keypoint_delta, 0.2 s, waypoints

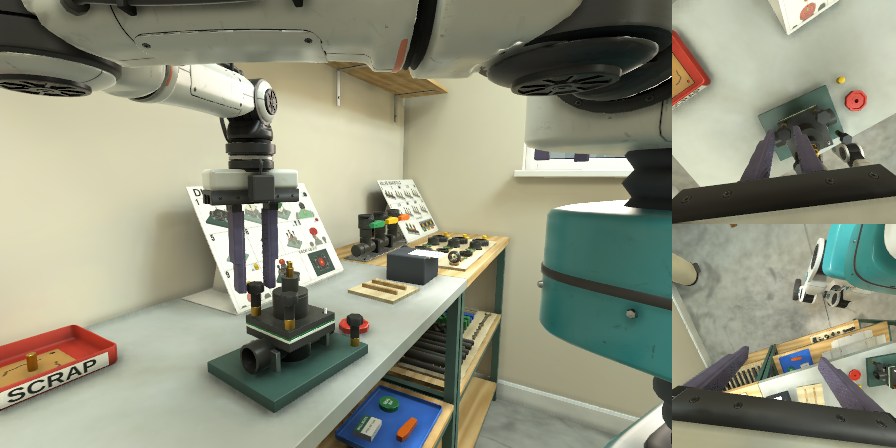R 436 -37 716, 0 100 0, -86 0 -51, 128. L -121 159 533, 0 100 0, 83 0 56, 34. Base. Camera 1113, 0 13 99, 100 0 0

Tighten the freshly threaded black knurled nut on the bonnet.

R500500500 L500500500481500522518500477 B500500500
